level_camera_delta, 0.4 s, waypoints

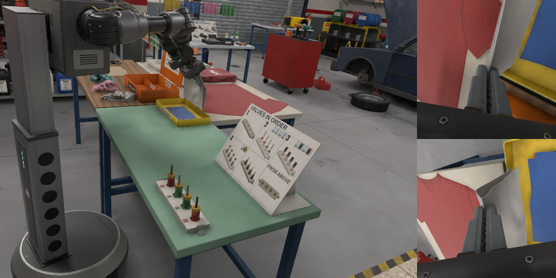R 11 479 1785, 47 85 25, -75 53 -40, 2. L -84 480 1963, 47 85 25, -75 53 -40, 3. Base. Camera 697, 4 41 91, 99 -11 0

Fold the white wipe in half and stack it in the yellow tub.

R501506501500500500498 L502506501500500500501 B500500501
